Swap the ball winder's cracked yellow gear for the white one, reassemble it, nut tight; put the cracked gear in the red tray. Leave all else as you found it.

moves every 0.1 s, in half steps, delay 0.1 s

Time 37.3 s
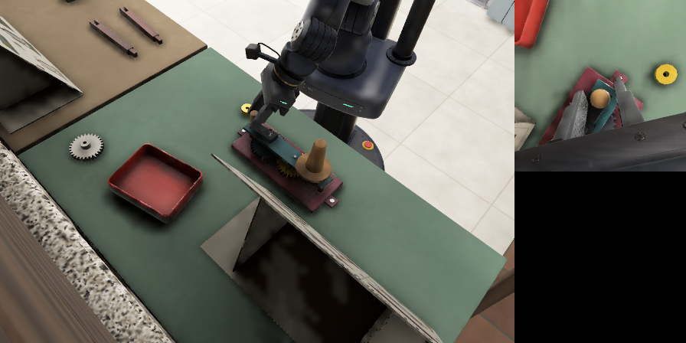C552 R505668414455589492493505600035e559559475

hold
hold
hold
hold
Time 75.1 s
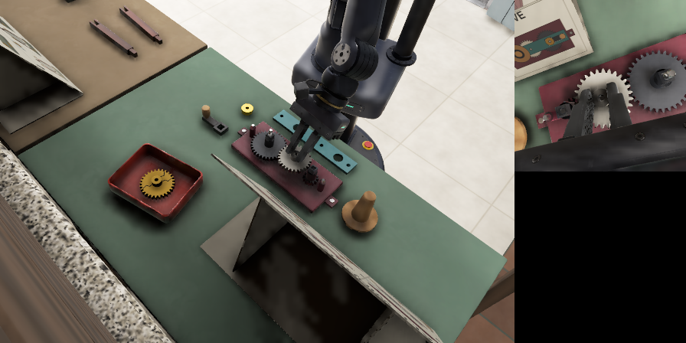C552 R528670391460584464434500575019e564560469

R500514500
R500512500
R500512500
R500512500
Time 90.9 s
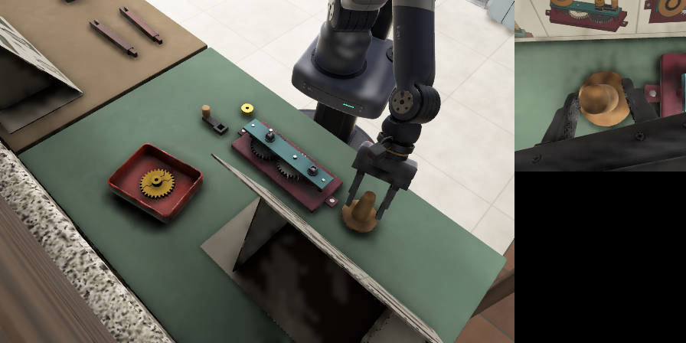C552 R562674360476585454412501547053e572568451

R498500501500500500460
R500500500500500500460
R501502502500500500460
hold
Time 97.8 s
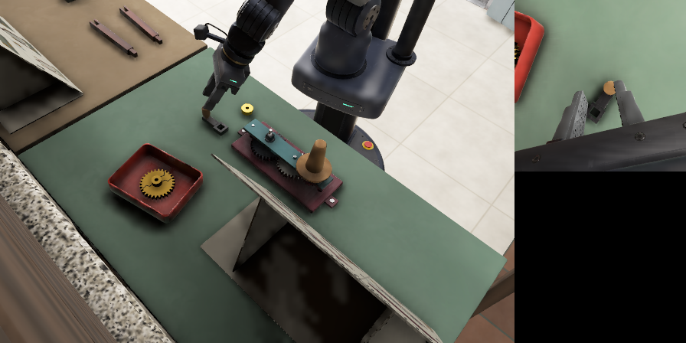C552 R478668428455589491489505599035e551560478

hold
hold
R501502502
hold
R500510500
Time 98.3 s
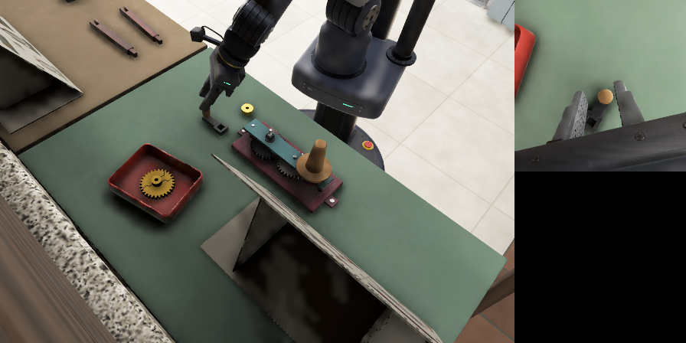C552 R476670429454588493492504600035e548561476

R500522500
R500534500500502500500
R500538500
R500534500
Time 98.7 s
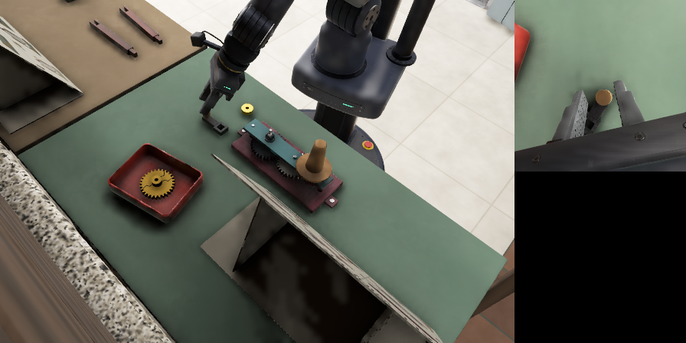C552 R476674429454588493492504600035e546562474

R501526502
R501518502
hold
hold
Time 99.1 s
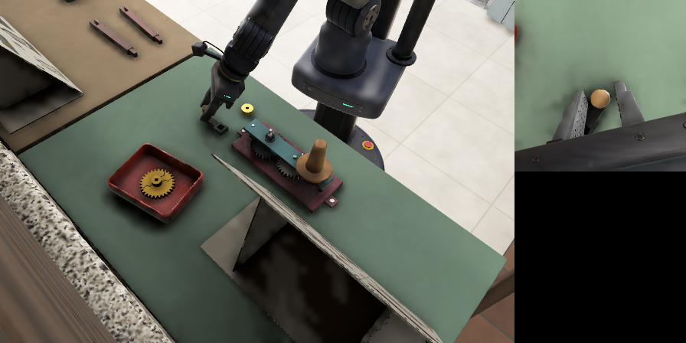C552 R476680429454588493493504600035e543564471

hold
R500502500500500500465
hold
hold
hold
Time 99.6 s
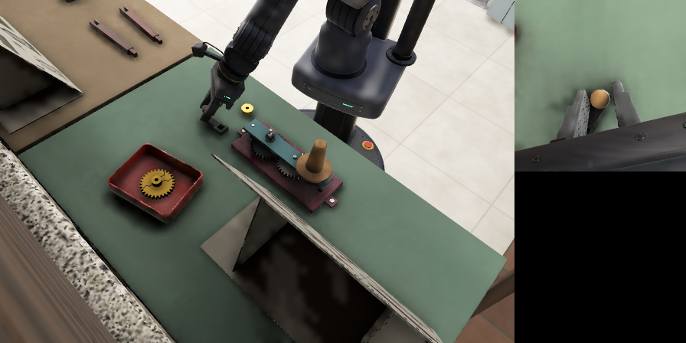C552 R476680429454588493493504600025e543564471

hold
hold
R500494500
R500478500
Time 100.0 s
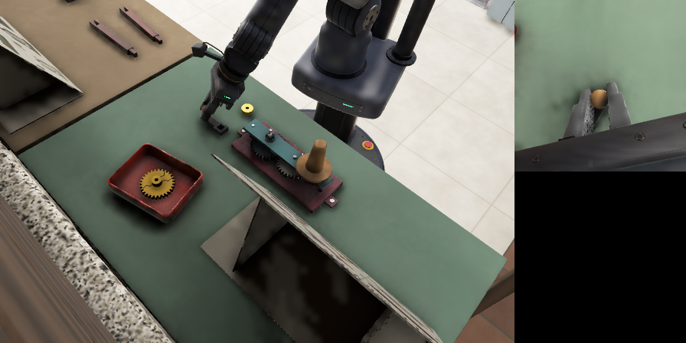C552 R476680429454588493493504600018e543564471

R500468500
R500470500
R500480500
hold
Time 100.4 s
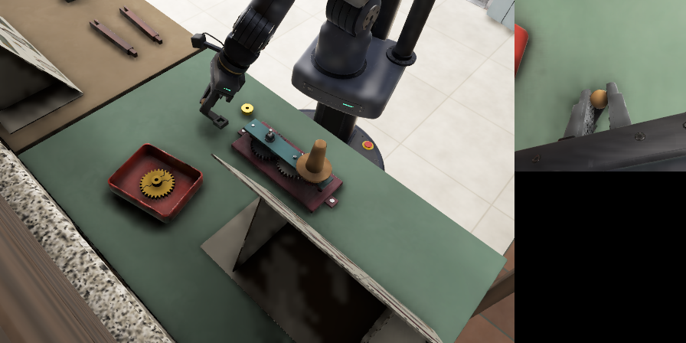C552 R476674429453588493493504600018e546562474

R501500502
hold
hold
R507486496
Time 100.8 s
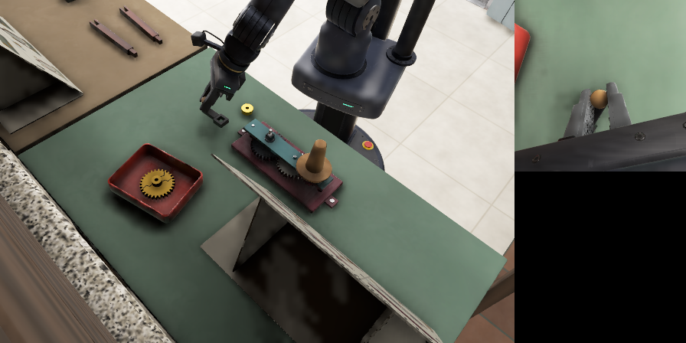C552 R476673429454588493493504600018e547562474

R518468491
R535460480503502501500
R553460471
R568462462502502503500
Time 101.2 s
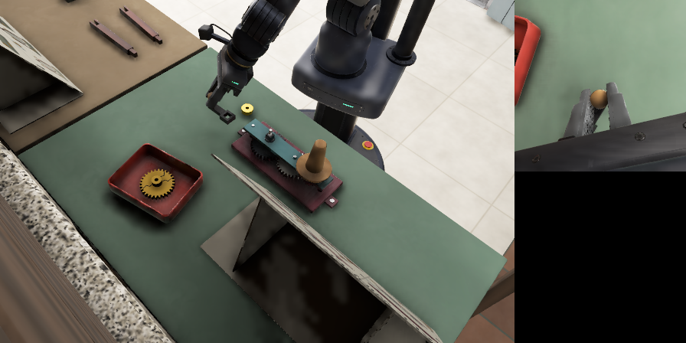C552 R482666426453588495494503600018e551560477

R574466460502502503500
R576472459503502501500
R572478461503502501500
R556494469
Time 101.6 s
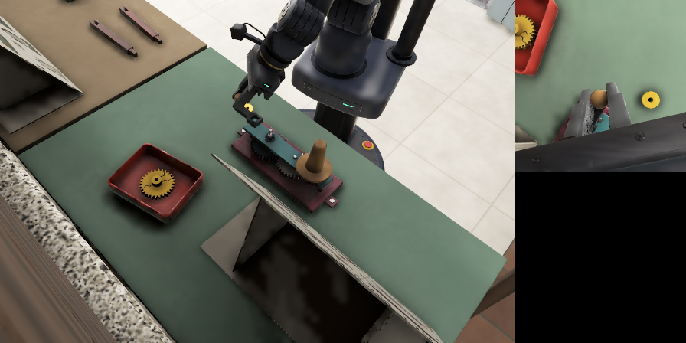C552 R498659417451587497495501600018e559558479

R537514479500502500500
R518526491
R505528497
R500518500
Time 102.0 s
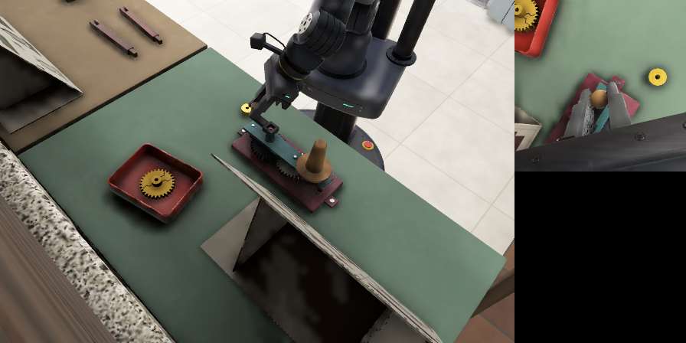C552 R505661414451587498496500600018e561558477

hold
hold
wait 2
R500504500
R500506500
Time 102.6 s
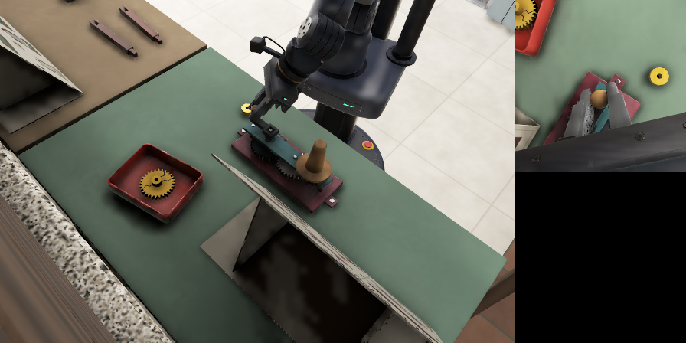C552 R505663413451587497496501600018e560559475

R501508502
R501510502
R500512500
R500512500
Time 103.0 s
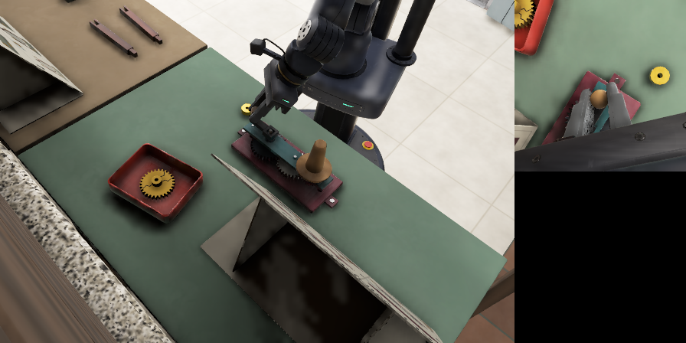C552 R505664414451587498496500600018e560559475

R500510500
R500510500
R500512500
R498512501
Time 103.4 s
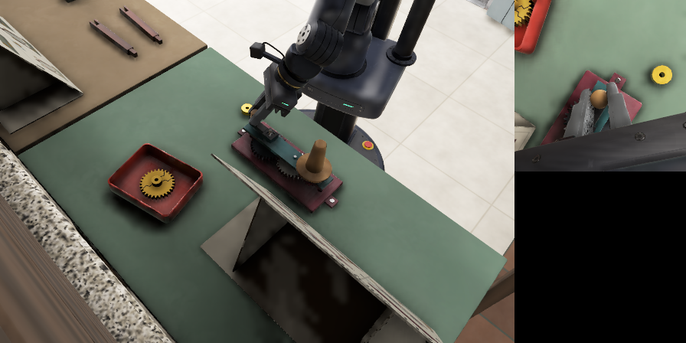C552 R505666413451587498496501600018e559559473

hold
hold
R500504500503500501500
hold
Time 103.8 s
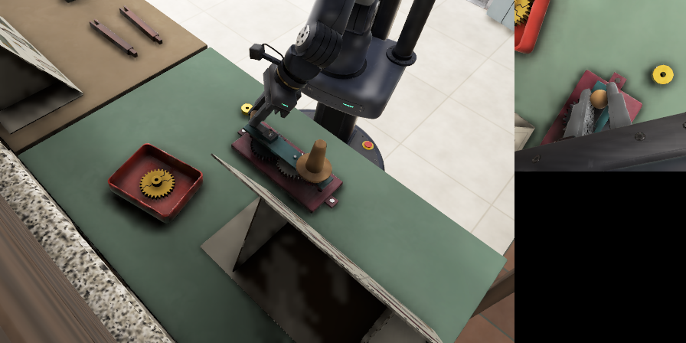C552 R505667413451587497496501600018e559560473

hold
R500502500500500500500
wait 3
R500502500500500500515
hold
hold
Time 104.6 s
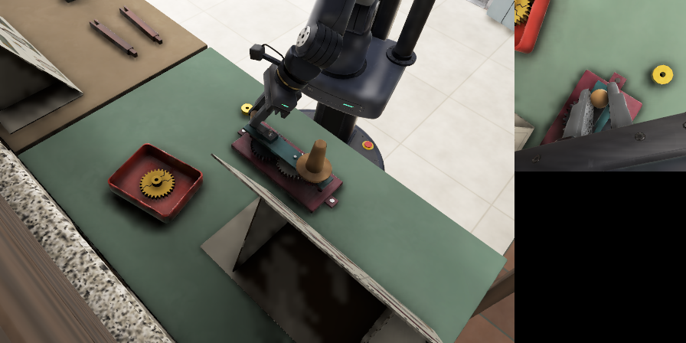C552 R505667413451587498496500600024e559560473

hold
hold
R499488503
R499470503500500500510
R499458510501496494500
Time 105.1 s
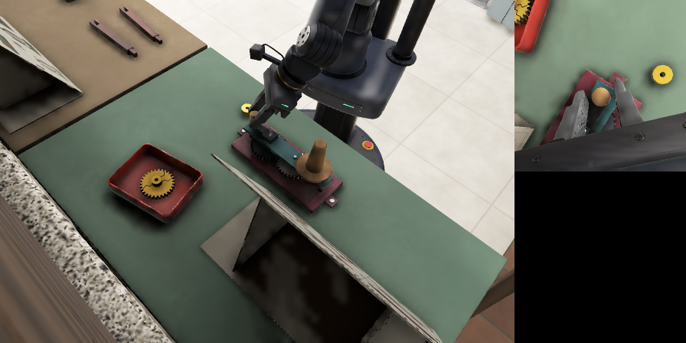C552 R505666413451587498496500600033e559559473

R498456520503492486500
R493470542503486479500
R489492561506482475500
R488512571506482472500
